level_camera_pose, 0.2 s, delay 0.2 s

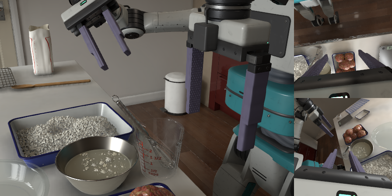R -73 185 698, 44 62 -65, -83 55 -5, 50. L 114 230 467, 0 100 0, 43 0 -90, 128. Camera 1332, 0 38 93, 100 0 0
R482546424544562435417555495050 L528558367500600500543500410128

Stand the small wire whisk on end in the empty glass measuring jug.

R481544425
